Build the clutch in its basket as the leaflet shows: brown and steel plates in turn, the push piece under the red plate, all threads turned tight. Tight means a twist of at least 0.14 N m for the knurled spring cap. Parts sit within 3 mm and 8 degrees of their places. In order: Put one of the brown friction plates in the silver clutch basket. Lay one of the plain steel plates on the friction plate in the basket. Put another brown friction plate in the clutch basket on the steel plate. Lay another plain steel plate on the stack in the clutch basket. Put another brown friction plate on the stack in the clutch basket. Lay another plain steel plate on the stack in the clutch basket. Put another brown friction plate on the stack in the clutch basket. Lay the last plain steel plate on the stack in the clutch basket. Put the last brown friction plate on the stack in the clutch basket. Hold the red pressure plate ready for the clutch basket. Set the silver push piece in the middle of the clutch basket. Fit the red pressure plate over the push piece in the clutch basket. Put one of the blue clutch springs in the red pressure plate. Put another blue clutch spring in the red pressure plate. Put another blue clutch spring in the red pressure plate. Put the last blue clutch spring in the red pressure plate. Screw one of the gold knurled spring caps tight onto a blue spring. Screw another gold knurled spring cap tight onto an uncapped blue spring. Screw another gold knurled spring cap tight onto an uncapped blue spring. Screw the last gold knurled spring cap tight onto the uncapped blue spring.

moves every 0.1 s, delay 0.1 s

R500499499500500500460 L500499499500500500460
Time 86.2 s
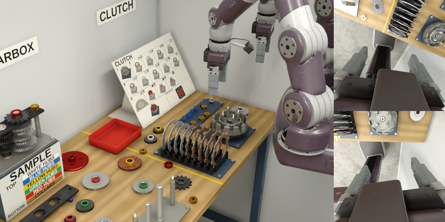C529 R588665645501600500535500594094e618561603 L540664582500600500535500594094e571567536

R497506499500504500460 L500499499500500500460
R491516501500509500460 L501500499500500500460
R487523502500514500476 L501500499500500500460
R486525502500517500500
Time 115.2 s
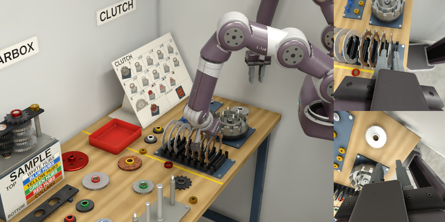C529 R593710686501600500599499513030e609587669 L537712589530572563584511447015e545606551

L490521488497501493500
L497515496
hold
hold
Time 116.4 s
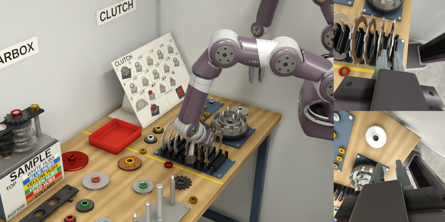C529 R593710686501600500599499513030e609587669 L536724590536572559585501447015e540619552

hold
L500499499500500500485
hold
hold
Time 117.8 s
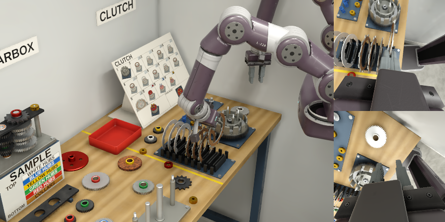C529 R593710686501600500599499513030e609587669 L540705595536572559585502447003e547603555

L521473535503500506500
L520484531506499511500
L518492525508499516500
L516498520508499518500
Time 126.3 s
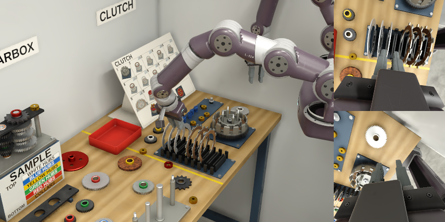C529 R593710686501600500599499513030e609587669 L508716606525588539584501446015e543617568

hold
hold
hold
hold
L503509503500499500500
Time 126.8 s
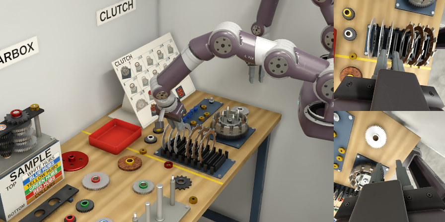C529 R593710686501600500599499513030e609587669 L509716607524589540584501446015e543618568

L505517506
L506518507
L504513505
L503507503
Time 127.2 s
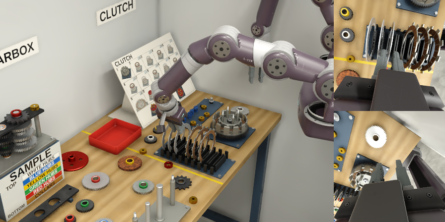C529 R593710686501600500599499513030e609587669 L510722609524589540584501446015e543622570

hold
hold
L501499499500499501485
L501499499
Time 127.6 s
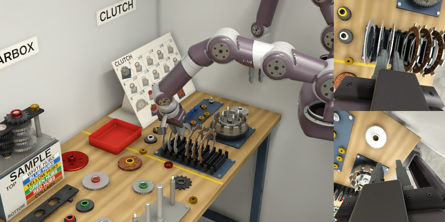C529 R593710686501600500599499513030e609587669 L510724610524589540584501447015e543624570

L501499499500500500500
hold
hold
hold
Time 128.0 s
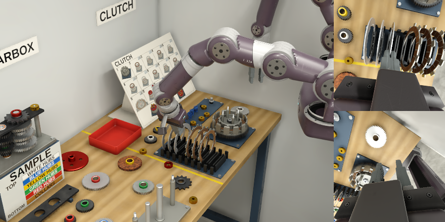C529 R593710686501600500599499513030e609587669 L510724610524589540585501447002e543624570

L501488500
L502476501501500501500
L505465503502500504500
L510461505504500507500
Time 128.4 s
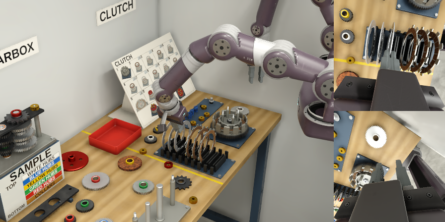C529 R593710686501600500599499513030e609587669 L510719610523589540585502447002e544620570

L517463510508501511500
L523470513510502514500
L527480515511502516500
L528489515510502516500
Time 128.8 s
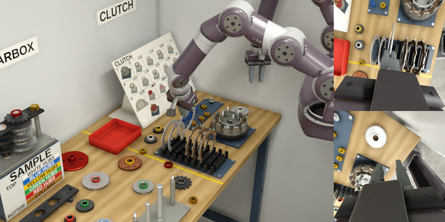C529 R593710686501600500599499513030e609587669 L516705614510587548582520447002e551601570

L528495514510501516500
L527498513510501516500
L527501512511502517500e510500511
L526502511511502517500e506506513
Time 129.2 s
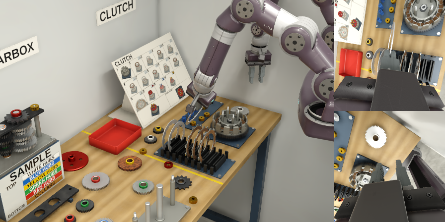C529 R593710686501600500599499513030e609587669 L528702620491580560574545450002e559594573

L524503510510501517500
L524504511510501517500
L524505511510501518500
L525507510510501517500
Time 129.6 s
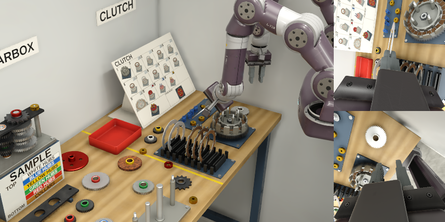C529 R593710686501600500599499513030e609587669 L539704626475566571559568457002e562598579

L525507511510501517500
L526508512511501517500
L527508512511501517500
L528510513511502517500
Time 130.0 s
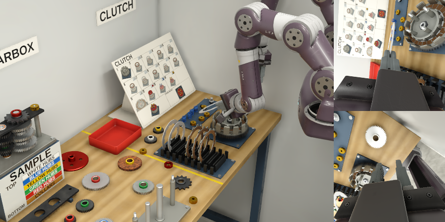C529 R593710686501600500599499513030e609587669 L549708631462548579539586467002e565612590

L529512514510502517500
L531515515510501516500
L529520513509501513500
L525524510507501510500
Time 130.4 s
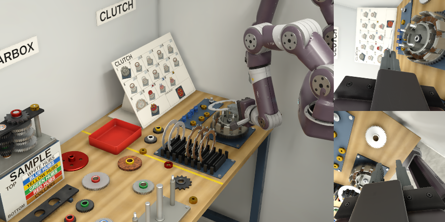C529 R593710686501600500599499513030e609587669 L561713637455526585516596479002e577633603

L515524505
L505521500501501502500
L500513498
hold
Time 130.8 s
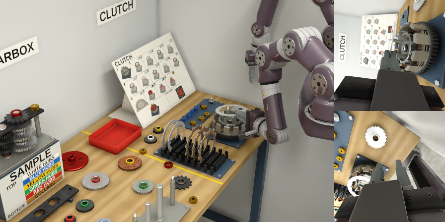C529 R593710686501600500599499513030e609587669 L568723640454516587506599485002e586649608

hold
hold
hold
L501499499
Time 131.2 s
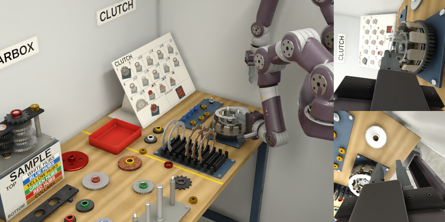C529 R593710686501600500599499513030e609587669 L567725640454516587506599485002e586650607

L501503499501499500500
L501508499
L500510499501499500500
L501508499
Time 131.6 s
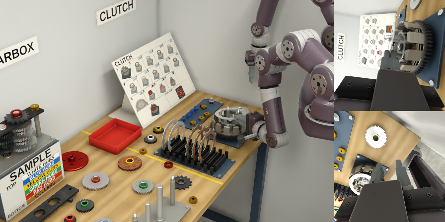C529 R593710686501600500599499513030e609587669 L568726640453516587507599486002e587652607

L501505499500500500511
L501502498500500500500
hold
hold
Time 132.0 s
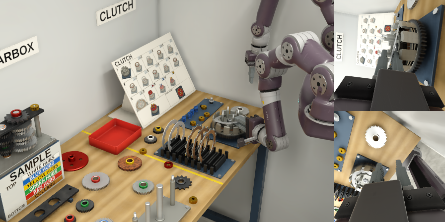C529 R593710686501600500599499513030e609587669 L568729640453516587507599486013e587655607

L502499496
L505498491
L507498487
L507497485
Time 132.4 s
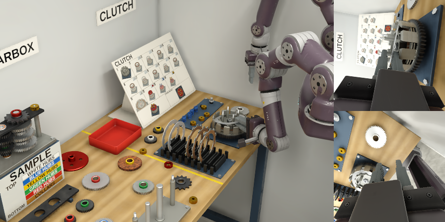C529 R593710686501600500599499513030e609587669 L568729639453516587507599486013e588655607

L506498488
hold
hold
hold
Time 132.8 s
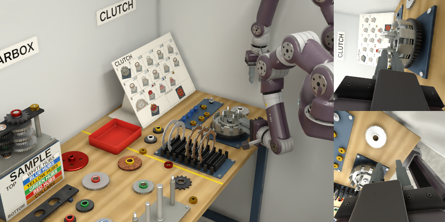C529 R593710686501600500599499513030e609587669 L570728635453516587507599486013e588656606

Re501500500 L497490492499500496503e492485492
Re502500500 L494481485497501492500e479470486
L488479480495501487500
L483482477494501484500
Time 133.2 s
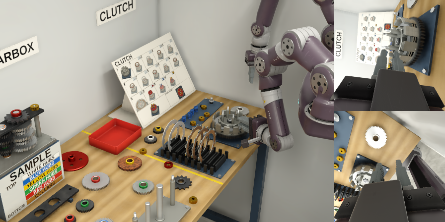C529 R593710686501600500599499513030e609587669 L569725632454520587512598484016e584650604

L481485477494502483500
L481488479494502483500
L482490480494502482500
L484491481493503482500
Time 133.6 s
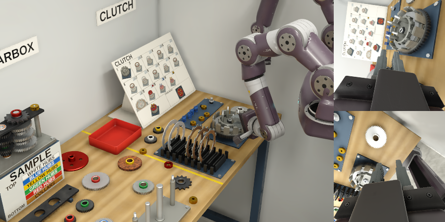C529 R593710686501600500599499513030e609587669 L562719623463538585534590475016e566633590

L485492481493503482500
L484492481493502482500
L484493481493502482500
L484494482493503483500
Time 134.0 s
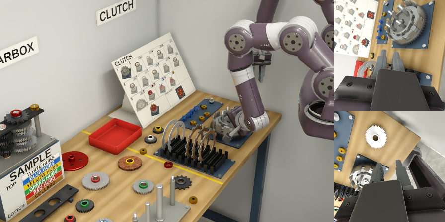C529 R593710686501600500599499513030e609587669 L555716616477553581555576466016e555618575

L484494482493503483500
L484494482493502482500
L484495481493502482500
L484496481493502482500
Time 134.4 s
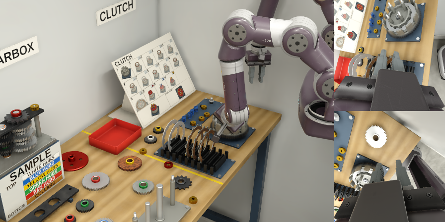C529 R593710686501600500599499513030e609587669 L548713608494565576571556457016e551607564

L483496480493502483500
L482496480493502483500
L480497479493502482500
L479498477493502482500
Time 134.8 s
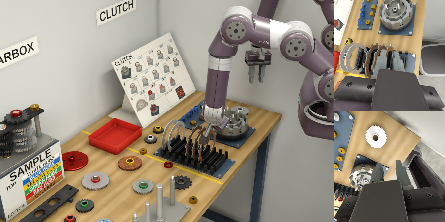C529 R593710686501600500599499513030e609587669 L541712600513571569581533451016e548604557

L477502475492503483500
L476507475493502484500
L481516482495501488500
L489521490497501494500
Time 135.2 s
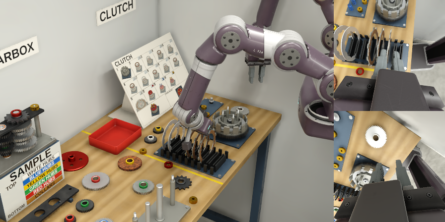C529 R593710686501600500599499513030e610587669 L530713590532572562584508447016e543610551

L497515497
hold
L502500501500500500500
hold
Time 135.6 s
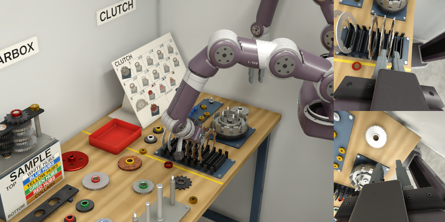C529 R593710686501600500599499513030e610587669 L527719588537571560584502446016e540618550

L501499500
hold
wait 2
L501498500
hold
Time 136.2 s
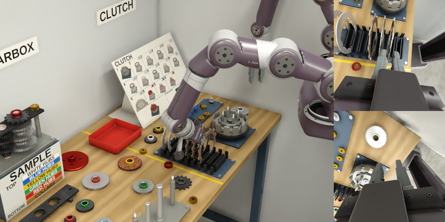C529 R593710686501600500599499513030e610587669 L527719588537571560584501446016e540618550

L501499500
hold
hold
L506507505500499500500
L511514511
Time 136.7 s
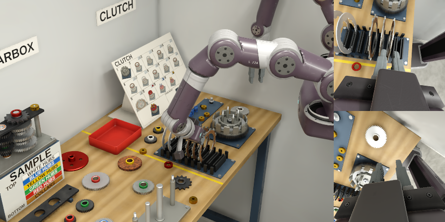C529 R593710686501600500599499513030e610587669 L527719588537571560584501446016e540618550

L511515512
L508510509
L504505505
hold
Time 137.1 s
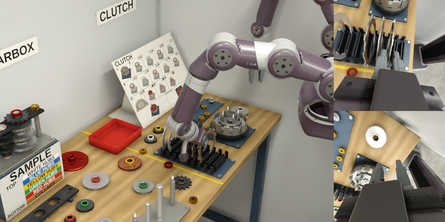C529 R593710686501600500599499513030e610587669 L531724593537571560585501447016e540621554

hold
L501499499500500500485
hold
hold
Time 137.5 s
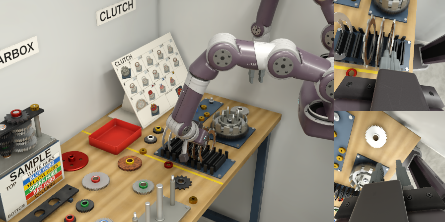C529 R593710686501600500599499513030e610587669 L531725593537571560585501447003e540622554

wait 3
L502488500
L503476502
L505465506
L508459511500500500500
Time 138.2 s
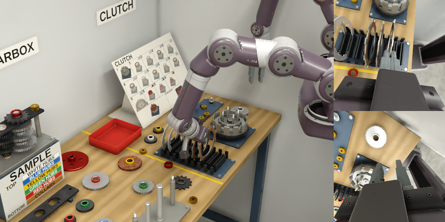C529 R593710686501600500599499513030e610587669 L531720593537571560585501447003e541617554

L513457520
L519459529
L522467534502500503500
L524477535504499507500
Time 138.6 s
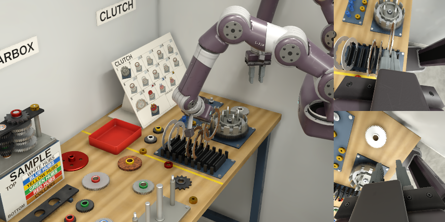C529 R593710686501600500599499513030e610587669 L536703601536572559585501447003e548602559

L523486530506499512500
L520491523507499516500
L518496518508499518500
L516498515508498518500
